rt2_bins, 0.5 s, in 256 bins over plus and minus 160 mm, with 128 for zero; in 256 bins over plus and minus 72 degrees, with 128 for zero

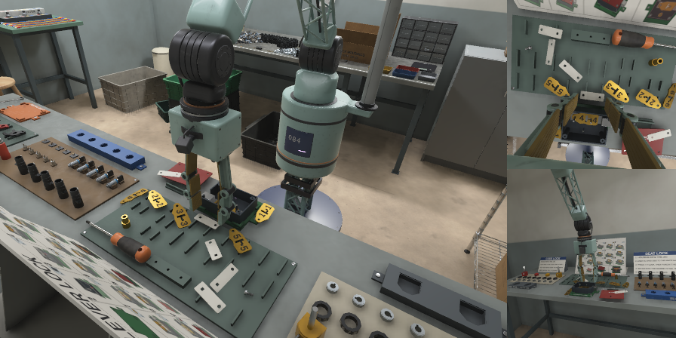R 816 64 905, 0 0 -100, -1 -100 0, 71. Base. Camera 1242 420 1386, -72 -41 -56, -52 85 5

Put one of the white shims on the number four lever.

0 128 128 113 128 128 128 152 128 128 128
